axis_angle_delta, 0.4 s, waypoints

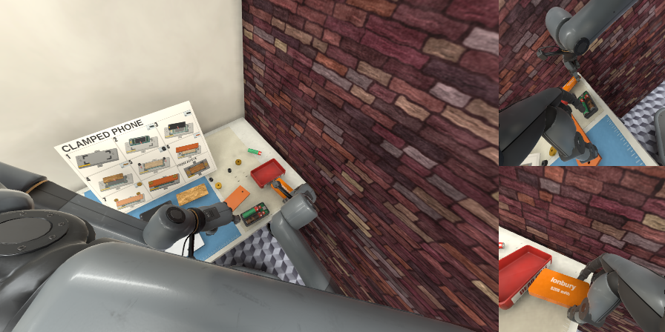R 444 -83 863, 20 28 -94, 73 -68 -4, 30, tips 17 13 124, 26 74 125, 6 45 63, -14 43 56. L 272 132 912, 8 4 -100, -68 73 -3, 41, tips 17 -7 124, 27 -86 125, 6 -44 75, -13 -40 67. Base. Head 12 56. Camera 119 15 1506, 55 12 -83, 21 -98 0

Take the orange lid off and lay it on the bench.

right position: 0.0 -0.1 -2.5; rotation: 0.38 0.43 -0.82 0.2; gripper: 1.5; thumb: 0.4 2.9 -0.5; index: -0.2 -2.8 -0.9; middle: 0.0 -0.1 0.0; ring: 0.0 -0.1 0.1
left position: 0.7 -0.5 -0.4; rotation: -0.13 0.29 0.95 12.5; gripper: 4.1; thumb: 0.0 0.0 0.0; index: 0.0 0.0 0.1; middle: 0.0 0.0 0.0; ring: 0.0 0.0 0.0
base: 0.0 0.0 0.0
head: -0.1 0.0
